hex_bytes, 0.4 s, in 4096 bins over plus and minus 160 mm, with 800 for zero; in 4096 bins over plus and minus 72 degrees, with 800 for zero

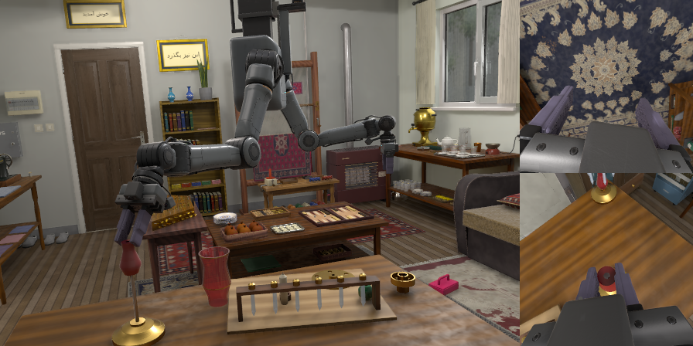R -295 270 847, -19 73 -65, -96 0 28, 26. L 560 345 1880, 0 100 0, -13 0 -99, 94. Base. Camera 1340, -1 17 99, 100 6 0

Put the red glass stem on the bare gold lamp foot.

7297FF8E6800800800CEF800800800800800800000800800800
